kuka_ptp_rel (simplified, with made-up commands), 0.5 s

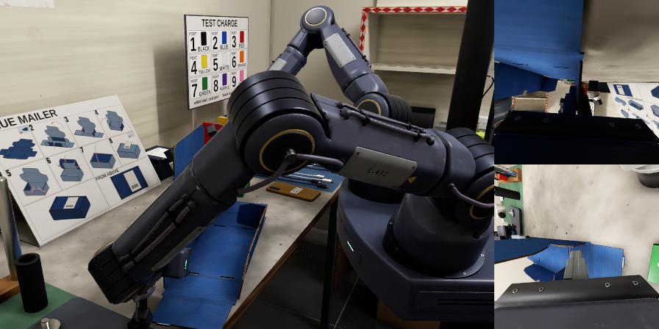R joints 51 36 34 115 10 24 -24, 450 -209 73, 31 59 -74, -9 -76 -64, 0. L joints 17 65 7 74 37 70 46, 522 81 48, -17 -90 -41, 98 -19 1, 3. Torso joints 470. Base. Camera 381 771 469, 1 -95 -33, -100 -1 1

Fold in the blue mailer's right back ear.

R: PTP_REL {A1 -4.34, A2 6.70, A3 -1.83, A4 3.18, A5 -0.55, A6 -12.86, A7 -1.29}
L: PTP_REL {A1 0.03, A2 -0.08, A3 0.01, A4 0.14, A5 0.01, A6 -0.05, A7 -0.08}
L: GRIP(1.1)
